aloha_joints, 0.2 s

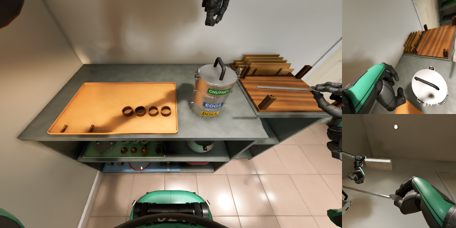R joints 46 88 -80 78 67 97 39, 451 -488 997, 79 60 12, -5 -14 99, 0, tips 15 40 123, 23 53 125, 6 53 125, -10 43 56, -22 42 51. L joints 129 4 -95 63 101 -67 27, 574 -127 1139, 1 0 -100, -81 58 -1, 10, tips 17 -29 107, 18 -65 108, 6 -44 74, -10 -40 66, -21 -39 59. Torso joints 204. Base. Head 0 42. Camera 157 -1 1245, 62 0 -79, 0 -100 0
[2.254, 0.070, -1.653, 1.104, 1.760, -1.169, 0.471, 0.11, 0.017, -0.029, 0.107, 0.018, -0.065, 0.108, 0.006, -0.044, 0.074, -0.010, -0.040, 0.066, -0.021, -0.039, 0.059, 0.804, 1.541, -1.404, 1.353, 1.172, 1.701, 0.687, 0.00, 0.015, 0.040, 0.123, 0.023, 0.053, 0.125, 0.006, 0.053, 0.125, -0.010, 0.043, 0.056, -0.022, 0.042, 0.051, 0.204, 0.000, 0.000, 0.000, -0.001, 0.732]

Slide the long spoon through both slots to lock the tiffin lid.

[2.253, 0.070, -1.653, 1.103, 1.760, -1.170, 0.470, 0.10, 0.017, -0.028, 0.106, 0.018, -0.065, 0.108, 0.006, -0.044, 0.074, -0.010, -0.040, 0.066, -0.021, -0.040, 0.059, 0.852, 1.422, -1.355, 1.190, 1.141, 1.636, 0.762, 0.00, 0.024, 0.089, 0.087, 0.017, 0.027, 0.109, 0.004, 0.025, 0.105, -0.010, 0.043, 0.056, -0.021, 0.042, 0.051, 0.204, 0.000, 0.000, 0.000, -0.002, 0.731]
